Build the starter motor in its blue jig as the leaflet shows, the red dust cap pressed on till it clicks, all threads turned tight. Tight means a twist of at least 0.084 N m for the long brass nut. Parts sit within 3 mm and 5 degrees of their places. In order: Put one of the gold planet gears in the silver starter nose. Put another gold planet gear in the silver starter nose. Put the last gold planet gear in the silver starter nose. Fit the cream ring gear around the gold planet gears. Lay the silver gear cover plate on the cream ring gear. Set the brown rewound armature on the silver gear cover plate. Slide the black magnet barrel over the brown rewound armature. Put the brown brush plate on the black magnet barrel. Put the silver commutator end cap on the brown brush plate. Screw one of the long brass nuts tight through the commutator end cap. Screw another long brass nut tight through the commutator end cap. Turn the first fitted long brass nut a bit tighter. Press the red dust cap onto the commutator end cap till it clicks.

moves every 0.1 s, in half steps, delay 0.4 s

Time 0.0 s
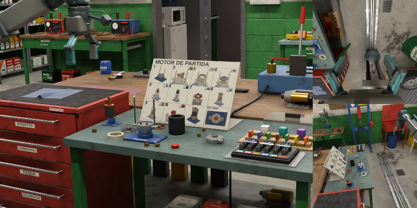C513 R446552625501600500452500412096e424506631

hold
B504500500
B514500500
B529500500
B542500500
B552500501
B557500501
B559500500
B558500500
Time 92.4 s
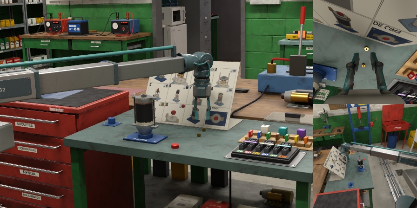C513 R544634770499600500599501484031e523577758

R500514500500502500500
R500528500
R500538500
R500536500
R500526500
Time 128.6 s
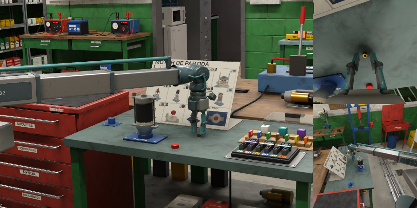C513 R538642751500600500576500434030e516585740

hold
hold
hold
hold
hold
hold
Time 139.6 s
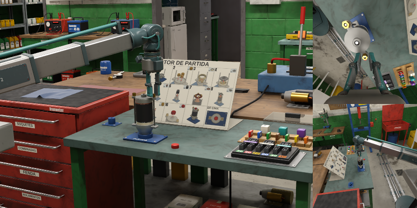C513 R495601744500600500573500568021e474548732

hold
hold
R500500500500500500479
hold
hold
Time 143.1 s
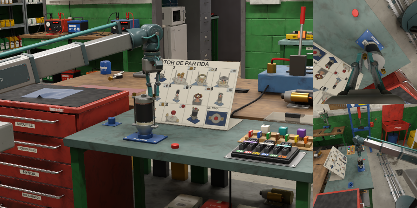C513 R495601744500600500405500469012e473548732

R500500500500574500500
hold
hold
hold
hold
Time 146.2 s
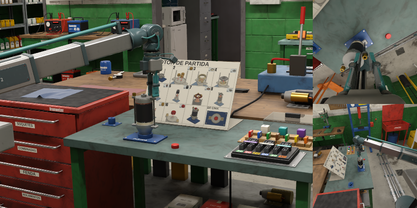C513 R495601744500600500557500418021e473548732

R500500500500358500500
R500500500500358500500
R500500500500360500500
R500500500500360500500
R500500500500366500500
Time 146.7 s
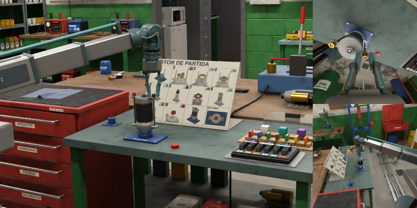C513 R495601744500600500600500494021e474548732

R500500500500402500500
hold
hold
hold
hold
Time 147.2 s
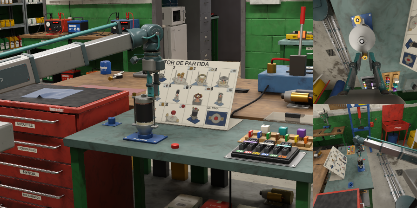C513 R495601744500600500559500581021e474548732

R500500500500500500479
hold
hold
hold
hold
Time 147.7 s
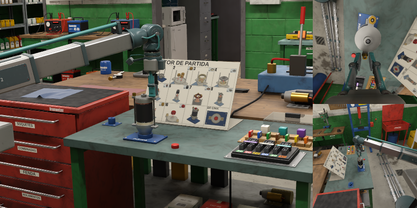C513 R495601744500600500529500596021e474548732

hold
R500500500500506500500
R500500500500544500500
R500500500500588500500
R500500500500620500500
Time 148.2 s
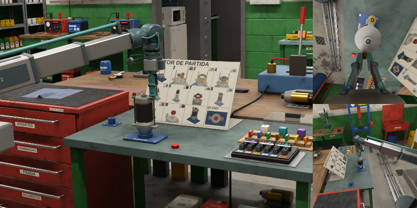C513 R495601744500600500529500596012e474548732

R500500500500634500500
R500500500500640500500
R500500500500642500500
R500500500500642500500
R500500500500640500500
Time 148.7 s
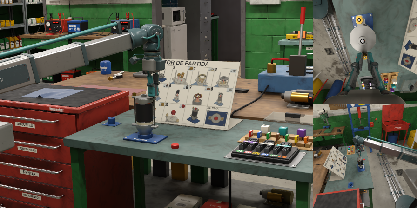C513 R495601744500600500563500578012e474548732

R500500500500640500500
R500500500500642500500
R500500500500642500500
R500500500500642500500
R500500500500642500500
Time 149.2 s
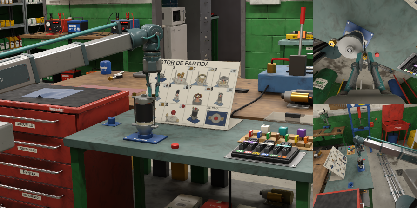C513 R495601744500600500599500489012e473548732

R500500500500642500500
R500500500500642500500
R500500500500640500500
R500500500500640500500
R500500500500642500500
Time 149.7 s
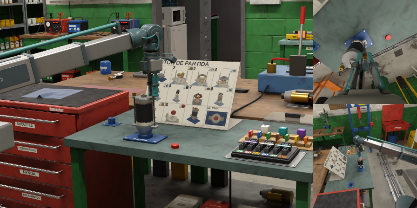C513 R495601744500600500553500415012e473548732

R500500500500642500500
R500500500500642500500
R500500500500642500500
R500500500500642500500
R500500500500642500500
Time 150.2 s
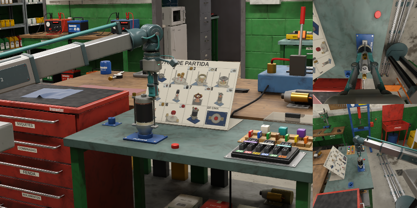C513 R495601744500600500448500415012e473548732

R500500500500640500500
R500500500500640500500
R500500500500634500500
R500500500500598500500
hold
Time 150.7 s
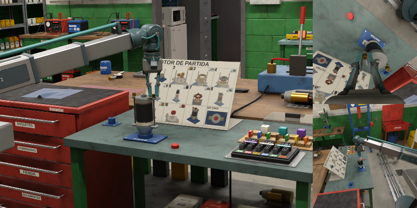C513 R495601744500600500401500489012e473548732

hold
hold
hold
hold
R500500500500500500510
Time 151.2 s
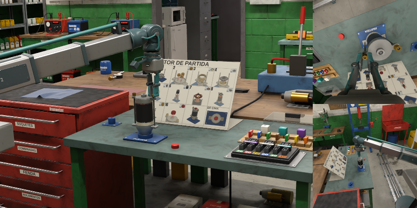C513 R495601744500600500430500571012e474548732

R500500500500500500509
hold
hold
R500500500500476500500
R500500500500434500500
R500500500500394500500
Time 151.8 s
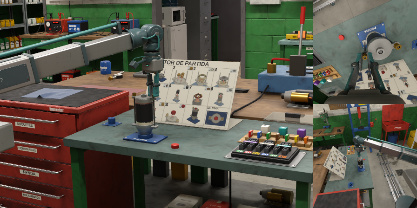C513 R495601744500600500432500573013e474548732

R500500500500372500500
R500500500500362500500
R500500500500360500500
R500500500500358500500
R500500500500358500500
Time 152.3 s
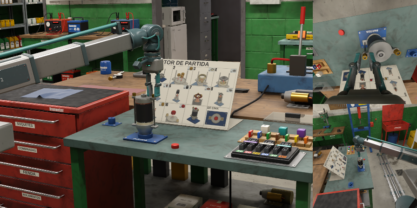C513 R495601744500600500414500550021e474548732

R500500500500358500500
R500500500500360500500
R500500500500360500500
R500500500500358500500
R500500500500358500500
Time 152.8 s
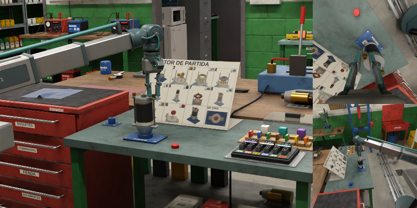C513 R495601744500600500411500455021e473548732

R500500500500358500500
R500500500500358500500
R500500500500358500500
R500500500500360500500
R500500500500360500500
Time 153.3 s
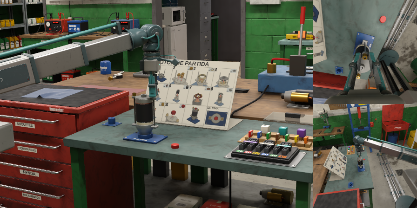C513 R495601744500600500490500400021e473548732

R500500500500358500500
R500500500500358500500
R500500500500358500500
R500500500500358500500
R500500500500358500500
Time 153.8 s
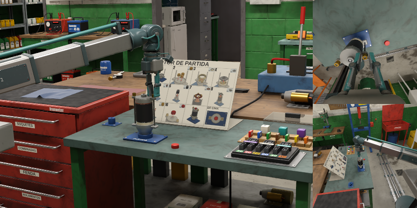C513 R495601744500600500579500438021e473548732

R500500500500360500500
R500500500500360498500
R500500500500360498500
R500500500500382500500
R500500500500424500500
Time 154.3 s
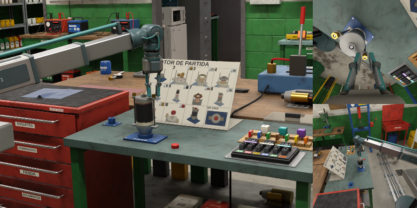C513 R495601744500600500597500524021e474548732

hold
hold
hold
hold
R500500500500500500479
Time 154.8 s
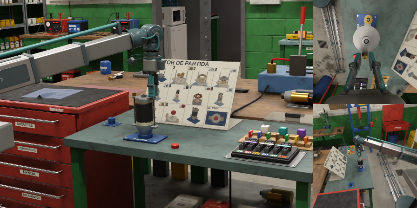C513 R495601744500600500534500594021e474548732

hold
hold
hold
hold
hold
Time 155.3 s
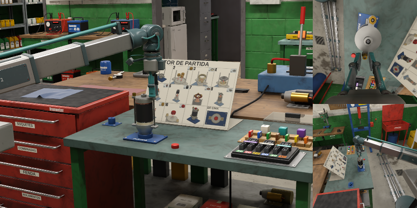C513 R495601744500600500529500596021e474548732

R500500500500524500500
R500500500500568500500
R500500500500606500500
R500500500500630500500
R500500500500638500500
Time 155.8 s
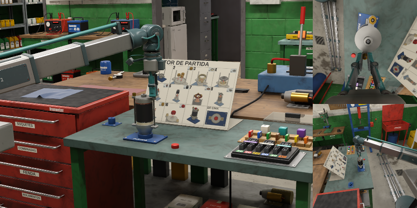C513 R495601744500600500529500596012e474548732

R500500500500640500500
R500500500500640500500
R500500500500640500500
R500500500500642500500
R500500500500642500500
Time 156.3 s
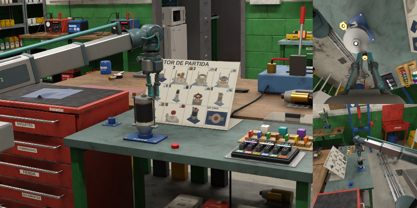C513 R495601744500600500583500556012e473548732

R500500500500642500500
R500500500500642500500
R500500500500642500500
R500500500500642500500
R500500500500642500500
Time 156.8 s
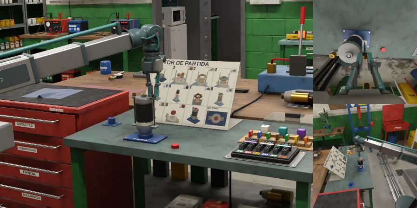C513 R495601744500600500592500460012e473548732

R500500500500640500500
R500500500500640500500
R500500500500642500500
R500500500500642500500
R500500500500642500500
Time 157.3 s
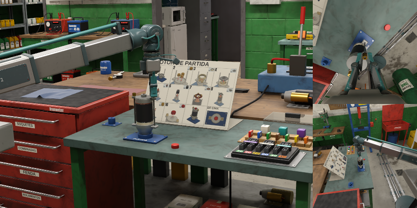C513 R495601744500600500505500400012e473548732

R500500500500642500500
R500500500500642500500
R500500500500642500500
R500500500500640500500
R500500500500640500500
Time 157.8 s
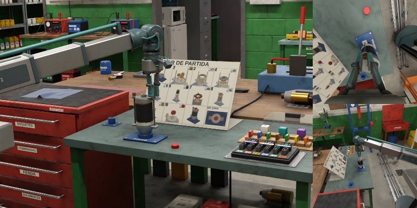C513 R495601744500600500425500434012e474549732

R500500500500642500500
R500500500500618500500
R500500500500576500500
hold
hold
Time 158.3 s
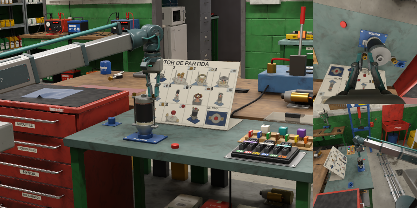C513 R495601744500600500404500528012e474549732

hold
hold
R500500500500500500510
R500500500500500500509
hold
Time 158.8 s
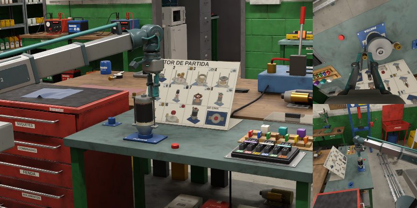C513 R495601744500600500432500573012e474549732

hold
R500500500500492500500
R500500500500454500500
R500500500500412500500
R500500500500380500500
R500500500500366500500
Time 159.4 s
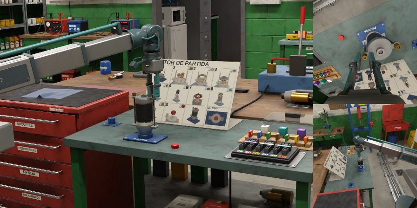C513 R495601744500600500432500573021e474549732

R500500500500360500500
R500500500500360500500
R500500500500358500500
R500500500500358500500
R500500500500358500500
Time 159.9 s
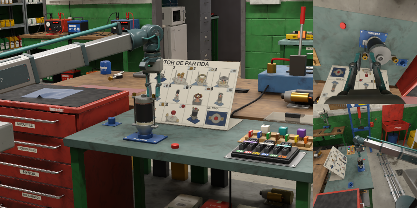C513 R495601744500600500403500524021e474549732

R500500500500360500500
R500500500500360500500
R500498500500358500500
R500498500500358500500
R500500500500358500500
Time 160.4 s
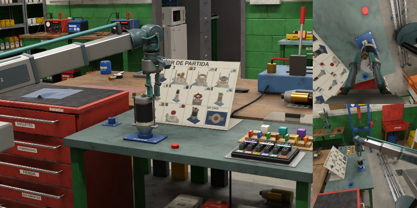C513 R495601744500600500428500431021e474549732

R500500500500358500500
R500500500500358500500
R500500500500360500500
R500500500500360500500
R500500500500358500500
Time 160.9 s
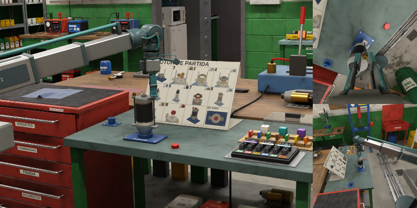C513 R495601744500600500520500402021e473548732

R500500500500358500500
R500500500500358500500
R500500500500358500500
R500500500500358500500
R500500500500360500500
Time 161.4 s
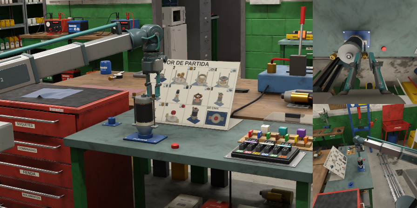C513 R495601744500600500589500455021e473548732

R500500500500360500500
R500500500500366500500
R500500500500402500500
hold
hold
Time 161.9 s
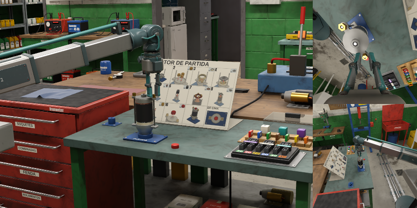C513 R495601744500600500585500552021e474548732

hold
hold
R500500500500500500479
hold
hold
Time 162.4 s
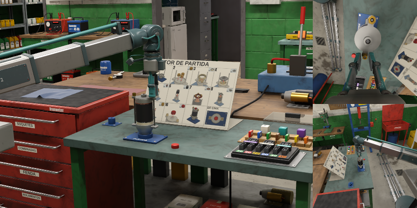C513 R495601744500600500530500595021e474548732

hold
hold
hold
R500500500500506500500
R500500500500542500500
R500500500500584500500
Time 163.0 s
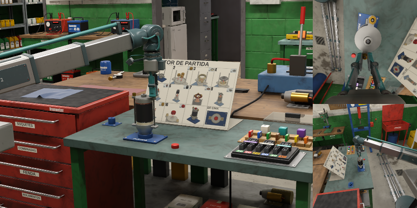C513 R495601744500600500529500596013e474548732

R500500500500616500500
R500500500500630500500
R500500500500634500500
R500500500500634500500
R500500500500636500500
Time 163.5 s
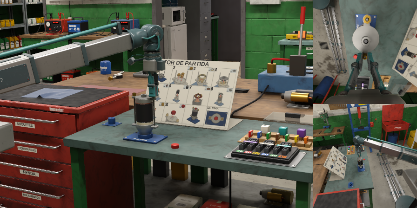C513 R495601744500600500547500588012e474548732

R500500500500636500500
R500500500500636500500
R500500500500636500500
R500500500500636500500
R500500500500636500500
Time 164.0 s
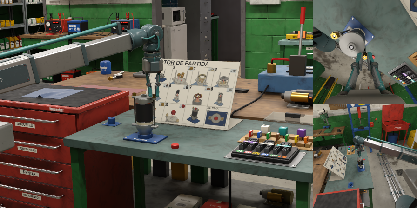C513 R495601744500600500599500514012e474549732

R500500500500636500500
R500500500500636500500
R500500500500636500500
R500500500500636500500
R500500500500636500500
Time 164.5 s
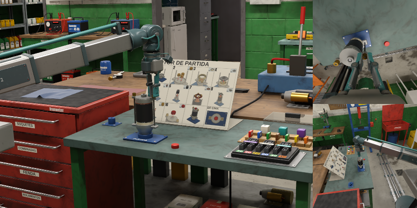C513 R495601744500600500574500433012e473549732

R500500500500636500500
R500500500500636500500
R500500500500636500500
R500500500500636500500
R500500500500636500500
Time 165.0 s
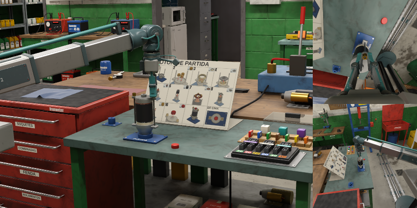C513 R495601744500600500487500401012e473549732

R500500500500636500500
R500500500500636500500
R500500500500636500500
R500500500500630500500
R500500500500594500500
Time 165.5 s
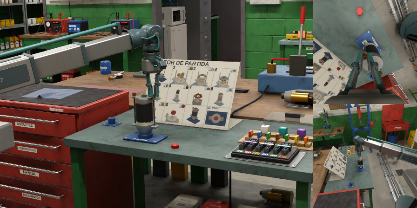C513 R495601744500600500407500463012e473549732

hold
R500500500500522500500
hold
hold
hold
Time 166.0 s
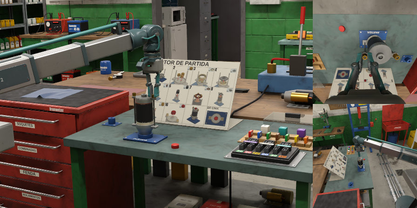C513 R495601744500600500410500544012e474549732

R500500500500502500510
R500500500500502500509
hold
hold
R500500500500476500500
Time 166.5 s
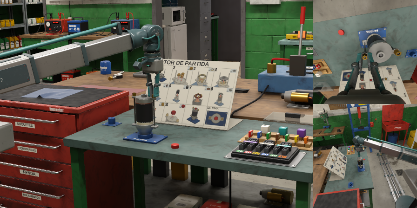C513 R495601744500600500418500557012e474549732

R500500500500434500500
R500500500500396500500
R500500500500374500500
R500500500500364500500
R500500500500362500500
